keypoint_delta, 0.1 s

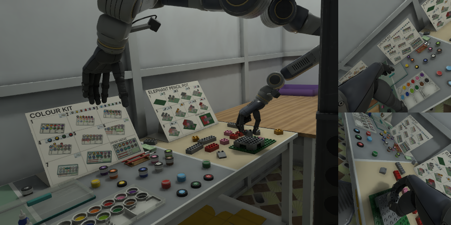R 316 339 1065, 0 100 -1, -99 0 11, 24, tips 15 29 124, 24 67 125, 5 68 125, -10 42 56, -22 42 51. L -148 91 629, 0 100 0, 66 0 -75, 96, tips 15 12 123, 21 -106 124, 4 -106 125, -13 -107 122, -28 -104 102. Base. Camera 422, -2 21 98, 100 9 0

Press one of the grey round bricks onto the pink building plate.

R523500527484501498517501507t502524492i498488497m500487495r500501499l501499500 L500500500t500500500 B500500500
